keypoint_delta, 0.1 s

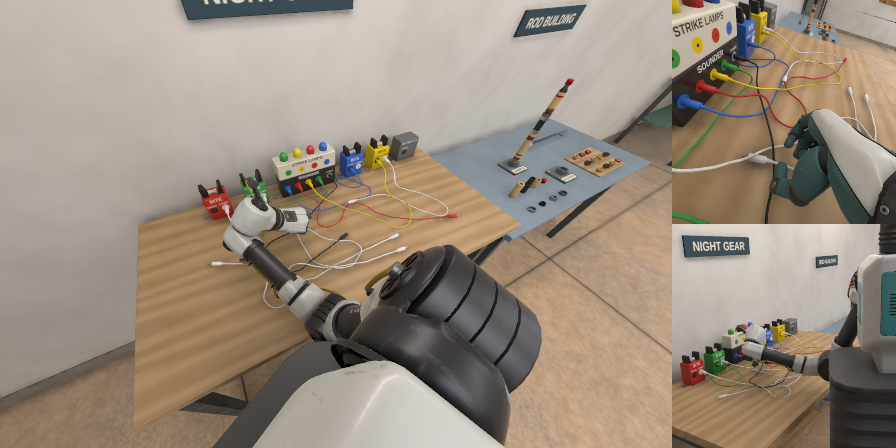R -128 588 498, -14 92 36, 93 0 36, 11, tips 17 28 107, 17 66 108, 6 43 74, -10 40 66, -21 39 60. Base. Head -51 49. Camera 627, 1 76 65, 100 -1 0

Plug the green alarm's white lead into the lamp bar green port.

R500503503494499496502499500t500500500i500500500m500500500r500500499l500500500 B500500500
